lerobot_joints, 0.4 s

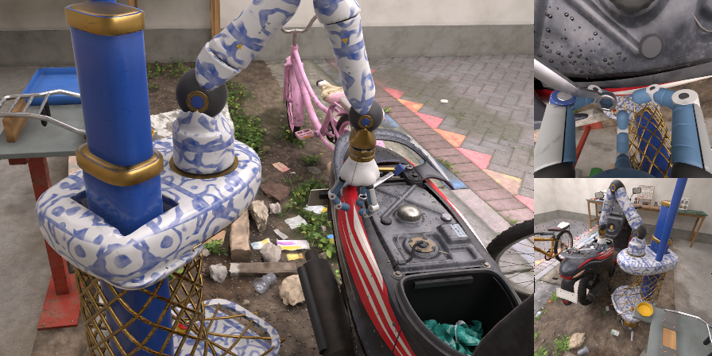R joints 54 33 1 127 7 18 111, 285 -288 18, 5 0 -100, -99 -16 -5, 27, tips 0 -19 130, 19 11 133, -20 11 133. Torso joints 481. Base. Camera -696 -799 705, 68 55 -49, 64 -77 3
{"j1.pos": 54.2, "j2.pos": 33.4, "j3.pos": 0.6, "j4.pos": 127.1, "j5.pos": 6.6, "j6.pos": 17.9, "j7.pos": 111.1, "grip.pos": 19, "thumb_x.pos": 0.0, "thumb_y.pos": -19.2, "thumb_z.pos": 130.0, "index_x.pos": 19.2, "index_y.pos": 11.1, "index_z.pos": 132.6, "middle_x.pos": -19.8, "middle_y.pos": 11.1, "middle_z.pos": 132.7, "t1.pos": 481.0, "forward.pos": 0.0, "left.pos": 0.0, "turn_left.pos": 0.0}

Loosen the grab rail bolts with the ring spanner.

{"j1.pos": 55.6, "j2.pos": 32.8, "j3.pos": 1.2, "j4.pos": 128.3, "j5.pos": 13.6, "j6.pos": 17.8, "j7.pos": 116.4, "grip.pos": 18, "thumb_x.pos": 0.0, "thumb_y.pos": -16.8, "thumb_z.pos": 130.1, "index_x.pos": 19.1, "index_y.pos": 11.1, "index_z.pos": 132.8, "middle_x.pos": -20.0, "middle_y.pos": 11.0, "middle_z.pos": 132.7, "t1.pos": 481.2, "forward.pos": 0.0, "left.pos": 0.2, "turn_left.pos": 0.0}
